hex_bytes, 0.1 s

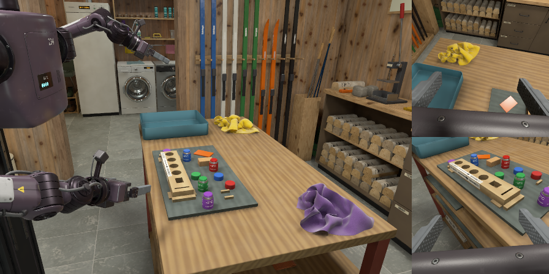R -216 423 705, 34 39 85, 93 -3 -36, 110. L -189 124 1265, 77 51 38, 42 4 -91, 110. Base. Camera 1414, 0 36 93, 100 -1 0

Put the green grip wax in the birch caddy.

83186D8B07F57D4818174800800800800800800000800800800
